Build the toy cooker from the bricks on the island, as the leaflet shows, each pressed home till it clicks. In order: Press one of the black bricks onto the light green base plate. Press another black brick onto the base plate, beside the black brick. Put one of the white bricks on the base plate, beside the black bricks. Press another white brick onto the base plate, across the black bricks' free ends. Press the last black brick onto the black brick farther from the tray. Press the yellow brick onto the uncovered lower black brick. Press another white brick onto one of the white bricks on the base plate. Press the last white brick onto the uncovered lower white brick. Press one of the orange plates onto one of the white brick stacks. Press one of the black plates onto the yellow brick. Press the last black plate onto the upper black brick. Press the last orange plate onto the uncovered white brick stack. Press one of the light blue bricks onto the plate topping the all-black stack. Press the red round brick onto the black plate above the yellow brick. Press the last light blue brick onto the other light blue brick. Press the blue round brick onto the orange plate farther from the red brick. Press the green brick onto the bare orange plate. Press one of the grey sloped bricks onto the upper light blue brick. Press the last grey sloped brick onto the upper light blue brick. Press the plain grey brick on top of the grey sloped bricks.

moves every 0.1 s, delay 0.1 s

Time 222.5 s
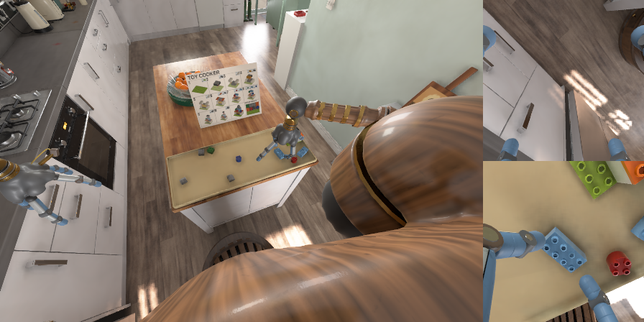C558 R553677378500600500549500413067t500457678i642500661m500544678r354500657e642586326 L328649305500600500591500542195t500610679i610500679m500390679r390500679e331535210

R500510499
R500507499
R500504499i503500497e498506500
hold
Ri503500497
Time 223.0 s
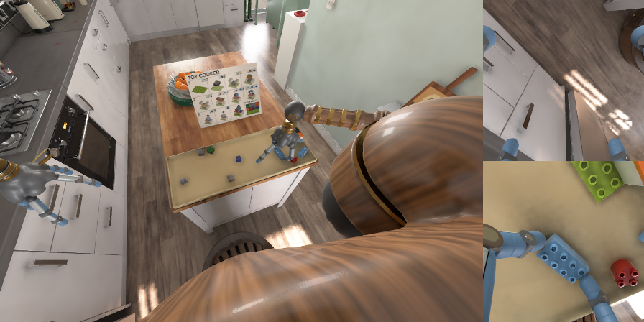C558 R553682378500600500549500413067t500457678i641500662m500544678r354500657e641589326 L328650305500600500591500542195t500610679i610500679m500390679r390500679e331535210

Ri506500495
Rt500504500m500496500
hold
Ri503500497
Rm500500501
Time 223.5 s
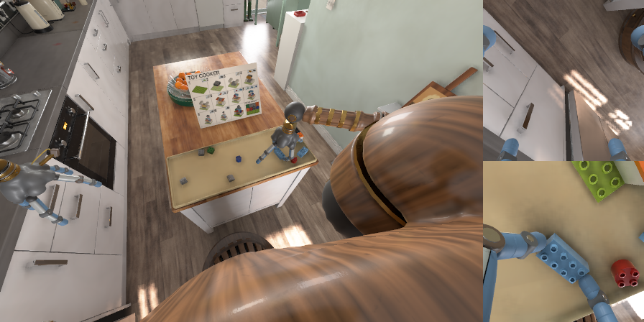C558 R553682378500600500549500413063t500460678i645500659m500541678r354500657e641590326 L328650305500600500591500542195t500610679i610500679m500390679r390500679e331535210

Rt500502499i499500500m500497499r503500502
Ri498500501m500496498r507500506
Rt500503499i498500502m500495498r508500506
Ri499500501r506500505
Rr507500505
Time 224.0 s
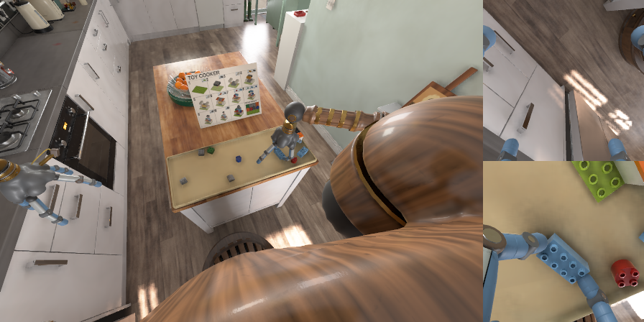C558 R553682378500600500549500413061t500460678i638500664m500540678r359500662e641590326 L328650305500600500591500542195t500610679i610500679m500390679r390500679e331535210

Rr505500504
Rr505500504
R501496499t500510496m500485495
R501490499t500520491i498500501m500471487r504500503
R501481500t500529485i496500503m500460478r506500504
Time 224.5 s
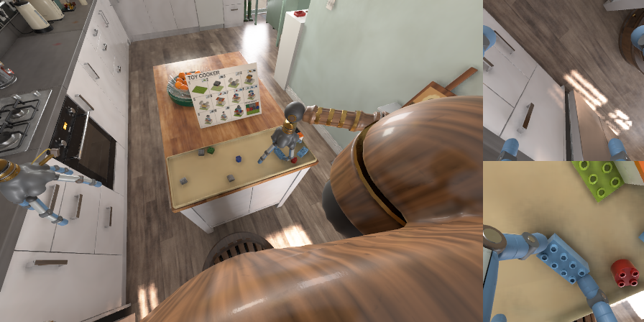C558 R553682378500600500549500413060t500461678i639500664m500540678r367500667e641589326 L328650305500600500591500542195t500610679i610500679m500390679r390500679e331535210

R502473502i494500504r507500504
R509470511500501500500i492500505r507500504
R517471523500502500500i492500505m500461478r507500504
R524477533500503500500i492500505r507500504e501487503
R528486538500504500500i492500505r507500503
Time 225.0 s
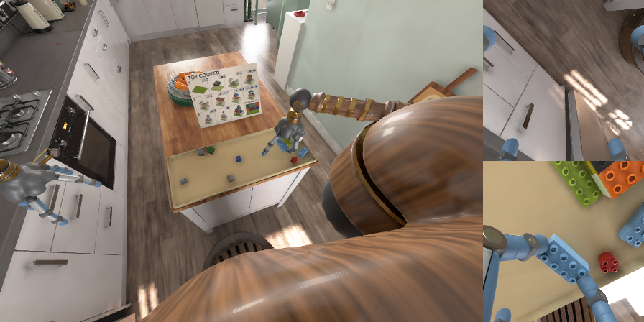C558 R557669384500600500548501412057t500462677i630500670m500538678r375500673e643581327 L328650305500600500591500542195t500610679i610500679m500390679r390500679e331535210

R530492541500505500500i492500504
R530493541500505500500r504500501
R528494538501504500500
R525496534501503499500i495500502r502500501
R519500527501503499500
